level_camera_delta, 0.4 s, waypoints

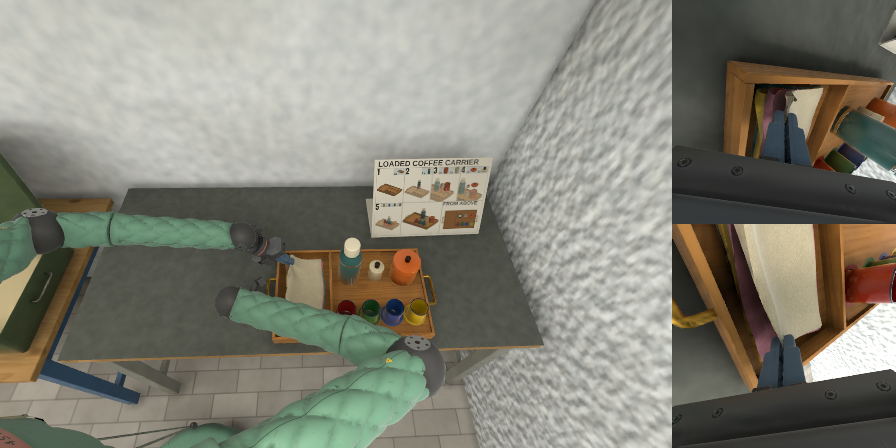R -121 1026 353, 64 77 2, 77 -64 3, 2. L -128 1027 563, 64 77 2, 77 -64 3, 2. Base. Camera 1902, 2 82 58, 100 -3 0

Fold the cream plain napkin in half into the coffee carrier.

R499499500500500500515 L500499500501500499515
